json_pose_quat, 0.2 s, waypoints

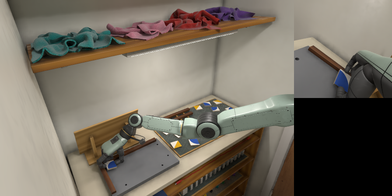R 545 681 29, -2 26 -97, -6 96 26, 28, tips 22 24 129, 22 88 130, 8 54 75, -14 52 67. Camera -152 783 769, 79 -38 -48, -46 -89 -6
{"arm": {"position": [0.545, 0.681, 0.029], "rotation": [0.005, 0.031, -0.991, -0.132], "gripper": 0.028, "thumb": [0.022, 0.024, 0.129], "index": [0.022, 0.088, 0.130], "middle": [0.008, 0.054, 0.075], "ring": [-0.014, 0.052, 0.067]}}

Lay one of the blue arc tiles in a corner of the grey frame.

{"arm": {"position": [0.546, 0.681, 0.031], "rotation": [0.005, 0.031, -0.991, -0.133], "gripper": 0.029, "index": [0.022, 0.089, 0.130], "middle": [0.008, 0.053, 0.076]}}
